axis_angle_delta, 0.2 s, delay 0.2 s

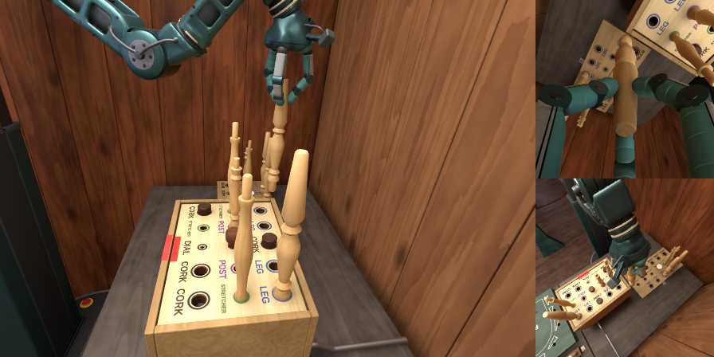R 612 -131 457, 0 6 -100, -100 -4 0, 18, tips 0 -16 152, 15 8 151, -16 9 151. Base. Camera 486 -723 557, 16 88 -44, 99 -14 8

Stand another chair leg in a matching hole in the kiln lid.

position: -1.7 -11.3 2.1; rotation: -0.20 0.04 -0.98 10.3; gripper: 0.3; thumb: 0.0 1.8 -0.9; index: -2.2 -1.2 -1.4; middle: 2.3 -1.3 -1.4
